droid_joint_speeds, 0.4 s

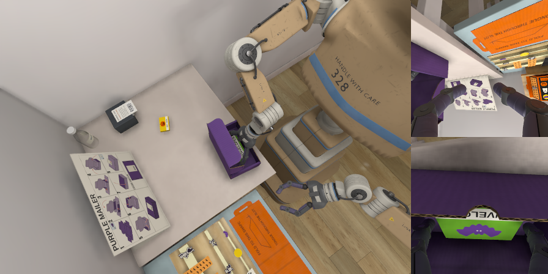R joints 89 3 -126 98 -61 -34 104, 425 -136 30, 46 -7 -88, 14 99 -1, 126, tips 0 -75 146, 0 74 147. L joints 63 43 -121 128 43 -58 -37, 408 135 121, 76 -37 -54, 44 90 1, 40, tips 0 29 146, 0 -28 147. Torso joints 504. Base. Camera 619 66 971, -12 -32 -94, -84 54 -7

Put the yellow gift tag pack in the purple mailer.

[0.07, 0.02, 0.04, 0.08, -0.07, 0.03, 0.05, 0.00, 0.000, 0.000, 0.000, 0.000, 0.000, 0.000, 0.00, 0.00, 0.00, 0.00, 0.00, 0.00, 0.00, 0.69, 0.000, 0.000, 0.000, 0.000, 0.000, 0.000, 0.000, 0.000, 0.000, 0.000]
